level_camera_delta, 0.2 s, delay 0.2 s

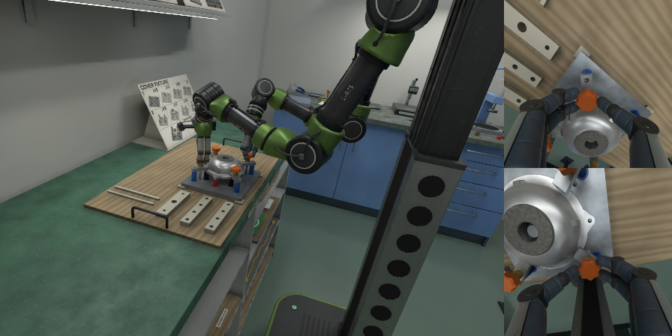R 40 446 1095, 1 100 0, 40 -1 92, 24, tips 0 -20 144, 12 21 146, -12 21 146. L -123 446 1015, 0 100 -1, -30 1 95, 24, tips 0 21 144, 12 -20 146, -12 -20 146. Base. Camera 560, 5 41 91, 99 -12 0

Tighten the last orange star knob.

R498499501500596501486t500504499i500496499m500497499 L502500499500597500485t500495499i500504499m500504499 B500500500
